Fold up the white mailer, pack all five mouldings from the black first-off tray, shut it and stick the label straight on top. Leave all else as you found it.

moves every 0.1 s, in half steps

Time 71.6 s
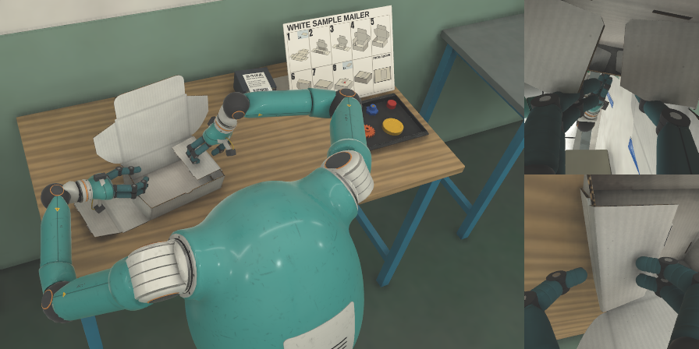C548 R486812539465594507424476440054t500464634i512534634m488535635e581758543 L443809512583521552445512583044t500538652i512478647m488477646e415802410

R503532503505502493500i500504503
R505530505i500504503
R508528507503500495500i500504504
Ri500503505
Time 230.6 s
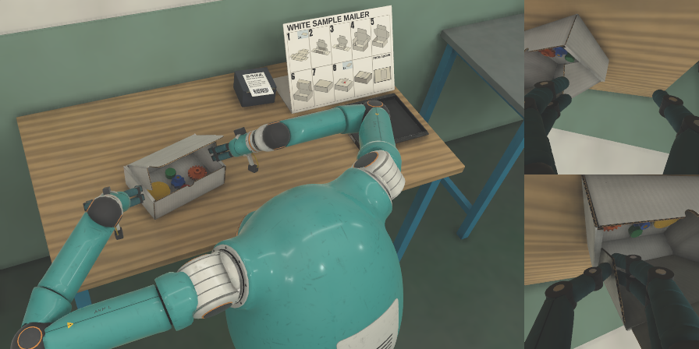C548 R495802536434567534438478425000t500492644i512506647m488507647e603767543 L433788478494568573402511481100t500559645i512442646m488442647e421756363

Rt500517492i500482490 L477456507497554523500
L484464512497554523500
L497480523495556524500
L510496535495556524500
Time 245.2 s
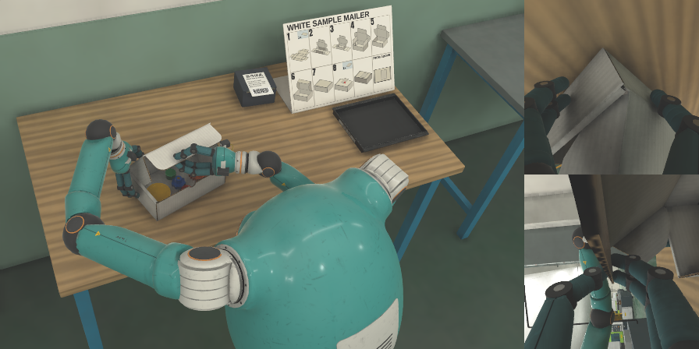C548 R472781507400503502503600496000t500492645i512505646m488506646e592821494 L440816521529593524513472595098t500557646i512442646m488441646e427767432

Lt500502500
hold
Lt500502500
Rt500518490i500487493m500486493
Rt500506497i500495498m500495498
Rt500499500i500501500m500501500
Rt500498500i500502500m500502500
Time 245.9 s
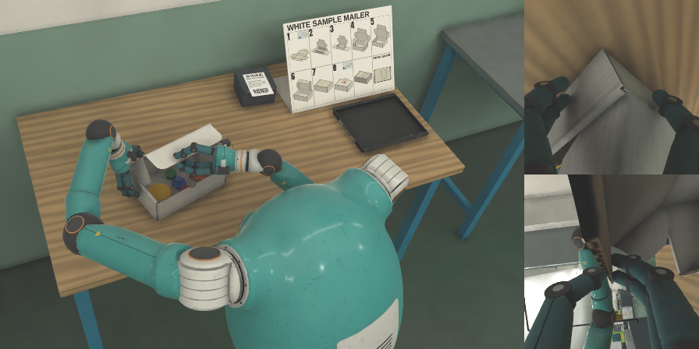C548 R472781507400504502504600495000t500490645i512506647m488507646e591821494 L440816521529593524513472595100t500559646i512442646m488442646e427767432

Rt500497500i500503500m500503500
Rt500497500i500504500m500504500
Rt500487500i500513500m500512500
Rt500477499i500521500m500520500
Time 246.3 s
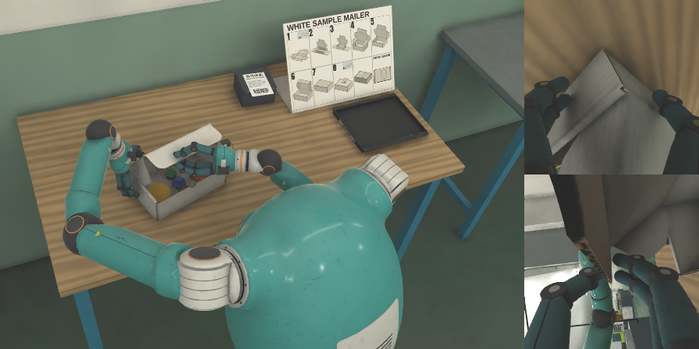C548 R472781507400504502504600495010t500485645i512511647m488512646e591821494 L440816521529593524513472595100t500559646i512442646m488442646e427767432

Rt500473499i500523500m500523500
Rt500481500i500522500m500522500
Ri500515500
hold
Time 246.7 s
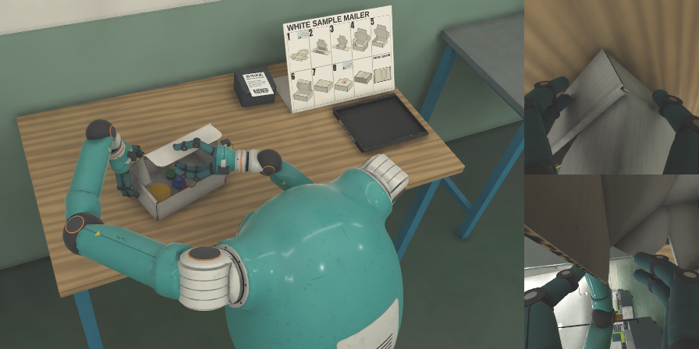C548 R472781507400504502504600495060t500459645i512537647m488537646e591821494 L440816521529593524513472595100t500559646i512442646m488442646e427767432

hold
hold
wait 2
R502500500
R512502497
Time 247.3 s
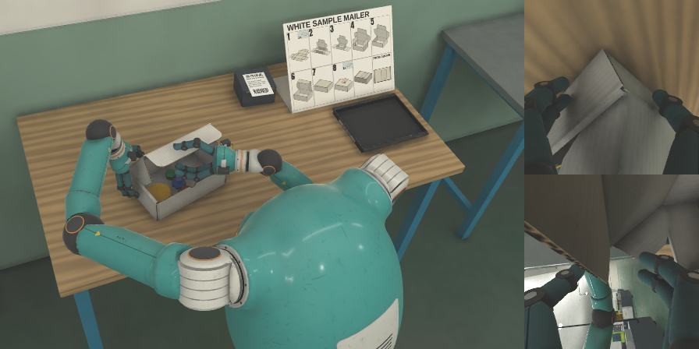C548 R472781506400504502504600495064t500459645i512540647m488540646e591821494 L440816521529593524513472595100t500559646i512442646m488442646e427767432

R527504492
R544504488
R554504486
R557498487
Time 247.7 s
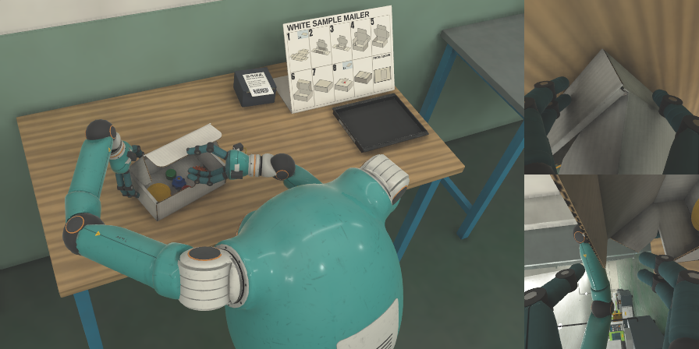C548 R482782504400505502504600495064t500459645i512540647m488540646e600822491 L440816521529593524513472595100t500559646i512442646m488442646e427767432

R551490491496500499500
R529480502480500486500e494494518
R507470515465500471500e440488552
R497464521457500464500
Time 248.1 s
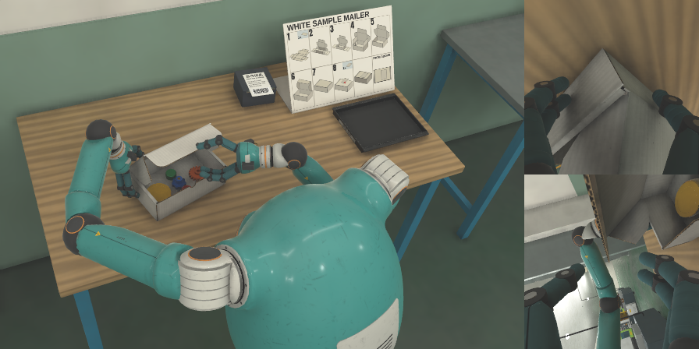C548 R488777505402519501518596477064t500459645i512540647m488540646e599821495 L440816521529593524513472595100t500559646i512442646m488442646e427767432

R497464523455500463500
R495468522456502460500
R490472521458504458500
R482478518462506457500
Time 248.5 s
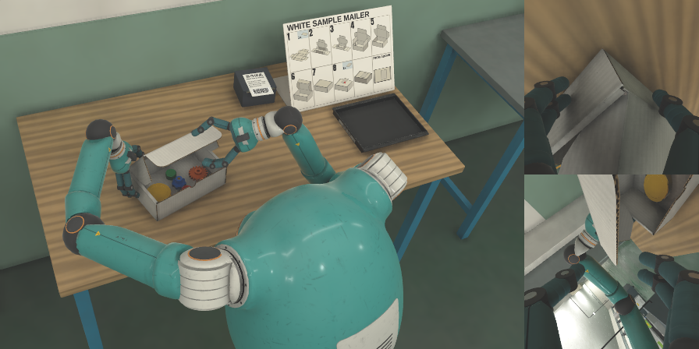C548 R486771510411545492542574448064t500459645i512540647m488540646e579810513 L440816521529593524513472595100t500559646i512442646m488442646e427767432

R475486516465508454500
R472488514467508452500e438410571
R472488514467508454500e465394582
R475488516469510454500e478390575
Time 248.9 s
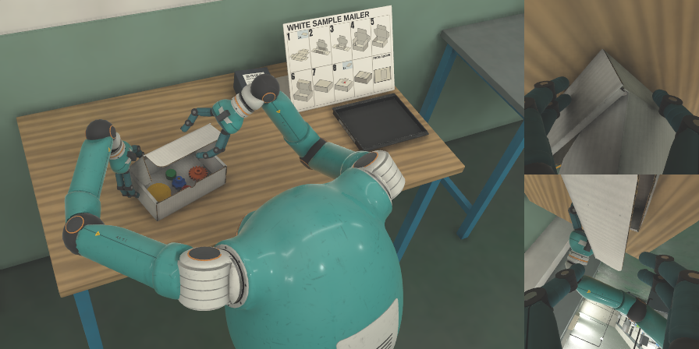C548 R481769513431570482559540430064t500459645i512540647m488540646e566791528 L440816521529593524513472595100t500559646i512442646m488442646e427767432

R472492514473510453500e475386561
R470496513494510452500e468374550
R468506513513510450500e458366534
R468508511524508450500e446362514
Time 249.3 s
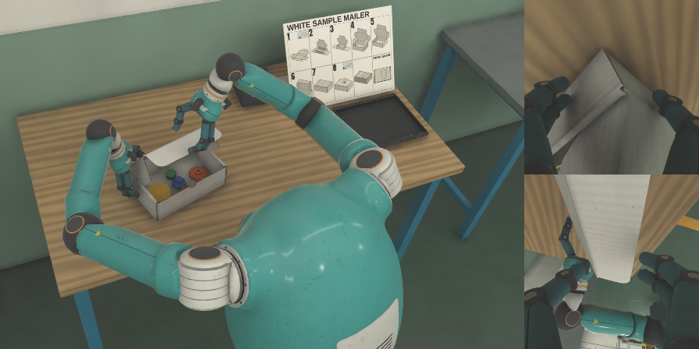C548 R475769516460590486563516424064t500459645i512540647m488540646e558764539 L440816521529593524513472595100t500559646i512442646m488442646e427767432

R468508511526508449500e435368494
R466512512526508449500e425376474
R468510511525508454500e423394456
R481504508516506470500e449436466
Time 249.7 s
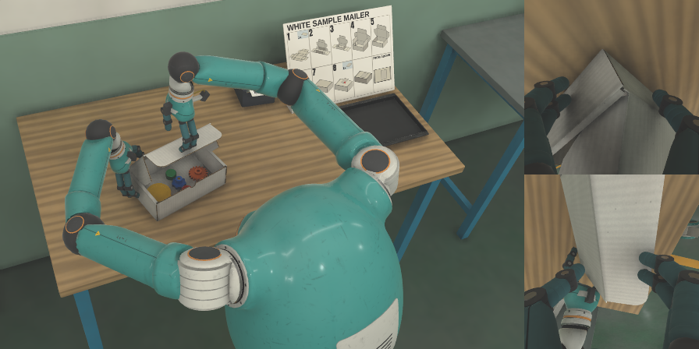C548 R469771518494600505563507422064t500459645i512540647m488540646e543737534 L440815521529593524513472595100t500559646i512442646m488442646e427767432

Re483478487
hold
hold
R497506503500498502500 L501500496500498500500
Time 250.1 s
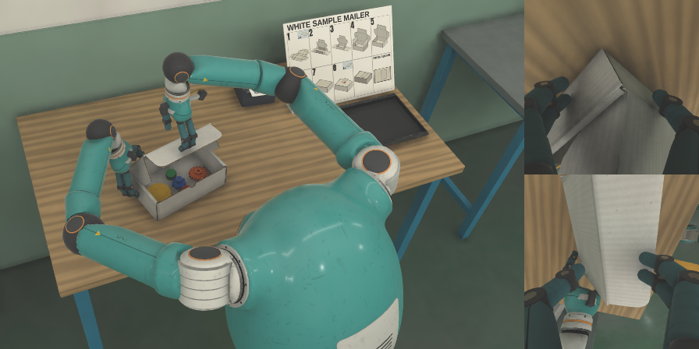C548 R469771519496600506562507422064t500459645i512540647m488540646e541734533 L440816521529593524512472595100t500559646i512442646m488442646e427767432

R495512503e504496501 L505502493
R503518497502498502500e511488506 L505500495500498500500
R512522487e517486511 L503500497
R516530482503500503500e520492514
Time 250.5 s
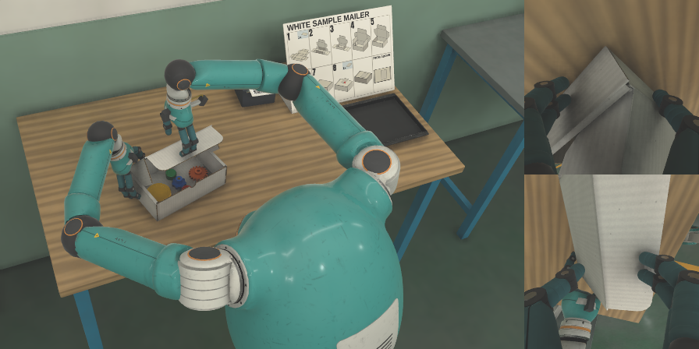C548 R470776517495600507563509423064t500459645i512540647m488540646e543733534 L441816520529593524511472595101t500560646i512442646m488442646e427767431

R516534480505500505500e519502512
R516536482507500505500 Lt500499500
R515542482505500505500
R513544485505500505500
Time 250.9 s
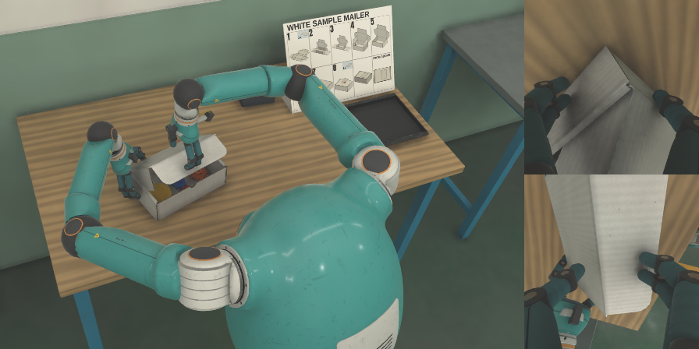C548 R473784514491599512563515424064t500459645i512540647m488540646e546735536 L441816520529593524511472595101t500560646i512442646m488442646e427767431

R511542485508500507500
R510534488510500510500
R508524490515500513500
R507520492517500513500
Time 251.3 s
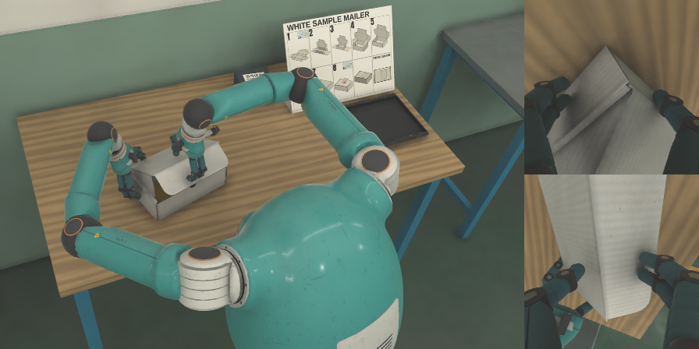C548 R475791511483596521561527426064t500459645i512541647m488540646e548738538 L441816520529593524511472595101t500560646i512442646m488442646e427767431

R505520495517500513500
R502518500515500513500
R499514504510500510500
R494512510507500505500m500501501
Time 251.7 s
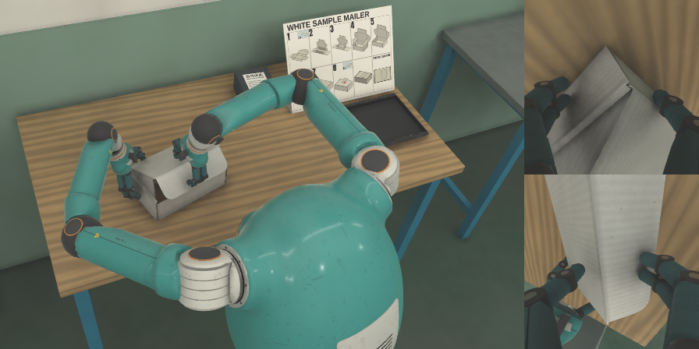C548 R475794511475592530559539429065t500459645i512541647m488540646e549740538 L441816520529593524511472595101t500560646i512442646m488442646e427767431

R488510513
R487510515498500500500 Lt500499499
R485512518495500497500m500499500
R485514518493500495500m500498500 Lt500498500
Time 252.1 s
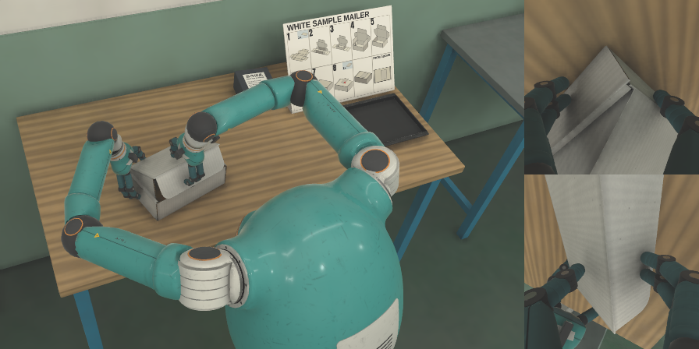C548 R472796515477593528559537428067t500459645i512542647m488543647e549741538 L441816520529593524511472595101t500560645i512442646m488442646e427767431

R485514518492500493500i500498500m500497500
R485514518490500492500i500497500m500496500
R487514515490500492500
R492510510m500495500
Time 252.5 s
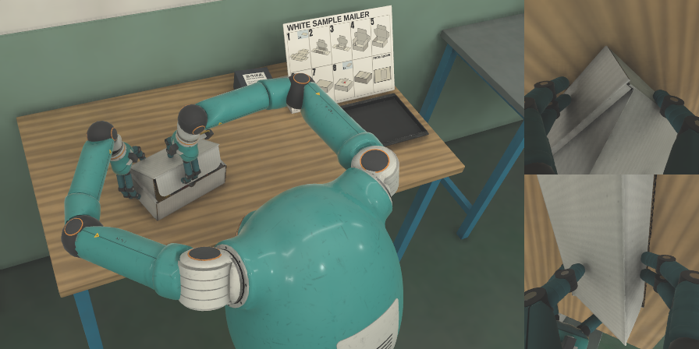C548 R470799517483596522561528426067t500459645i512542647m488543647e548743537 L441816520529593524511472595101t500560645i512442646m488442646e427767431

R495504503498500500500i500496500
hold
Rm500495499 Lt500497501
R498502502502500502500i500496500
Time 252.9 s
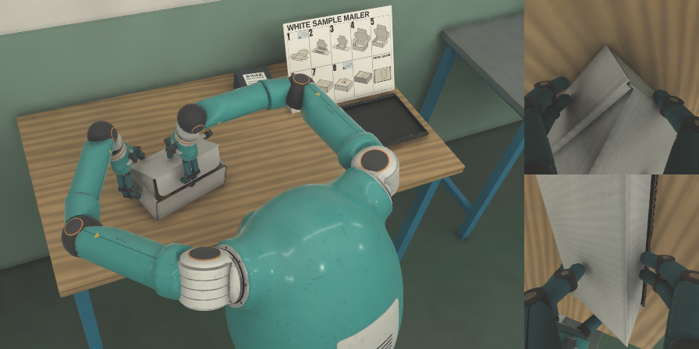C548 R470799518482596521561527426065t500459645i512541646m488541647e548743537 L441816520529593524511472595101t500560645i512442646m488442646e427767431

R497506505507500505500m500495499
R495512507510500508500m500495500
R497512505505500503500
R502510500497500497500
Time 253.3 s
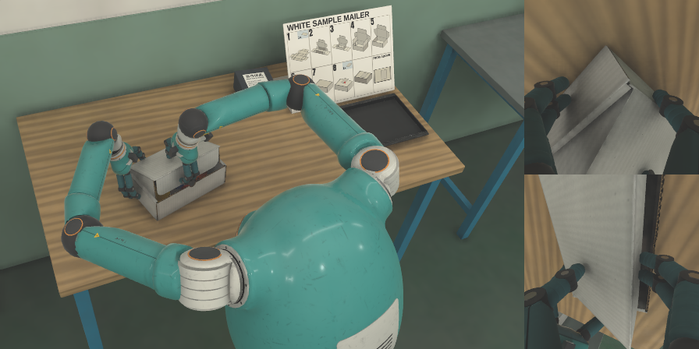C548 R469801518481595524561531427064t500459645i512540646m488539646e548744537 L441816520529593524511472595101t500559646i512442646m488442646e427767431

R503510497493500495500
R503512495495500495500
R505514495495500495500m500498500
R505516495493500495500i500499500
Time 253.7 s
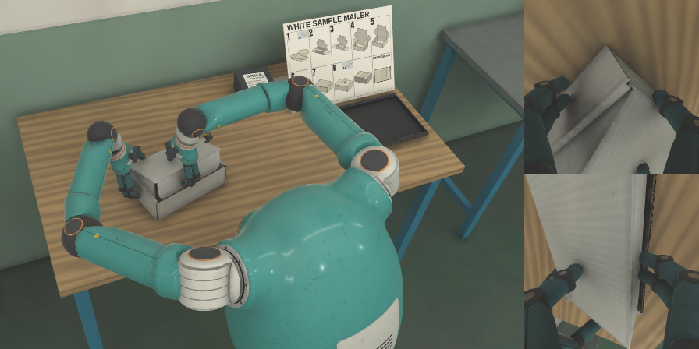C548 R470803517484597520562526426067t500456645i512540647m488540646e547745537 L441816520529593524511472595100t500559646i512442646m488442646e427767431

R503516495488500490500m500498500
R503514497482500484500t500504500i500498500
R502514498480500482500t500502500
R502516498478500482500t500505500i500496500m500496500
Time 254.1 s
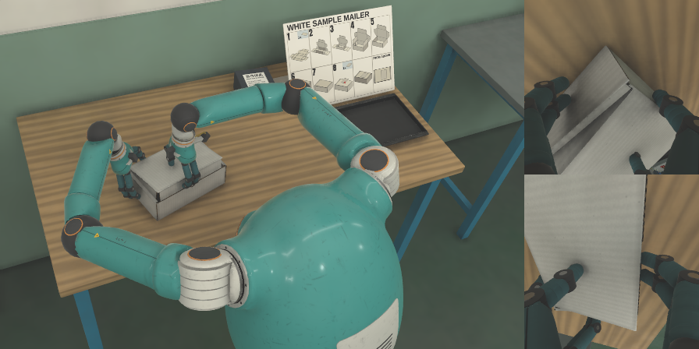C548 R471805516494599508564510423066t500457645i512540647m488540647e546747536 L441816520529593524511472595100t500559646i512442646m488442646e427767431

R502516498478500482500t500505500
R502514498480498482500
R502516498485498487500 Lt500497500
R500512498490500494500i500500499m500499500 Lt500499500
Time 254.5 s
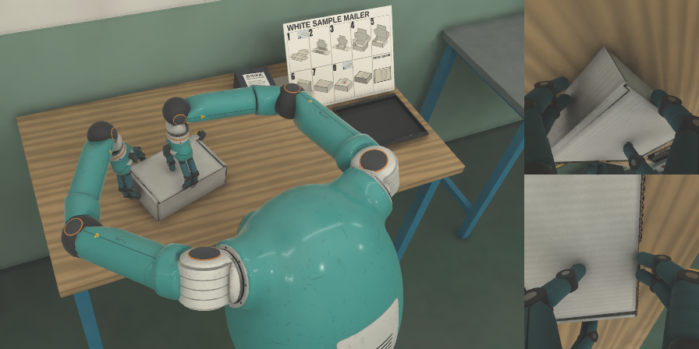C548 R471808516503600496564495423060t500460645i512537647m488537647e543749534 L441816520529593524511472595099t500558646i512442646m488442646e427767431

R502508498t500498501i500503500m500503500
R502508498497500497500
Rt500497501 L500500500
Lt500501500
R502508500t500503501i500496500m500496500 Li500505500m500505500
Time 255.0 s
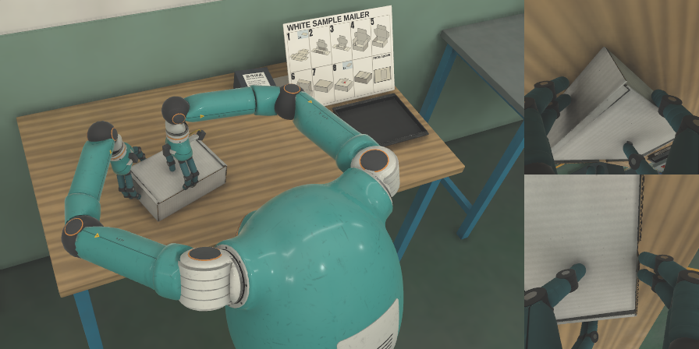C548 R471807516504600496564495423063t500460645i512540647m488540647e542749533 L441816520529593524511472595099t500558646i512442646m488442646e427767431

R502500498500500500500t500512500i500488500m500488500 L493500508i500506500m500506500
R502490498i500488500m500488500 L487496513500498500500i500506500m500501500
R502476500505500503500t500512500i500488500m500488500 L489480515i500506501
R502464500510500508500t500502500i500499500m500499500 L492462510i500506501
